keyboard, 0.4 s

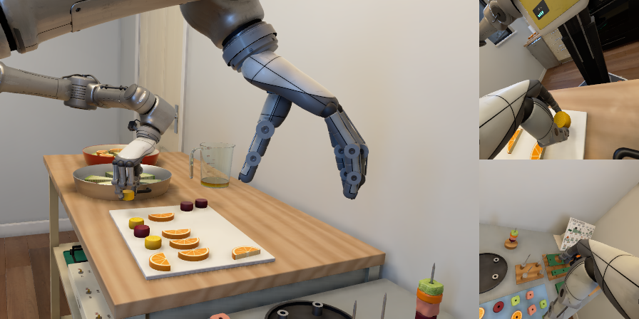R 77 113 505, 0 100 0, 96 0 -27, 104, tips 9 -10 133, 25 112 135, 7 113 135, -11 113 131. L -276 318 1106, 0 100 0, 42 0 91, 17, tips 15 -27 134, 16 -73 135, 7 -47 76, -11 -43 67. Base. Camera 385, 1 19 98, 100 -7 0

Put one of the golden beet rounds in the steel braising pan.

L> a29 r34 w64 q10 x15 middle 0 0 -4 ring 0 -1 -3
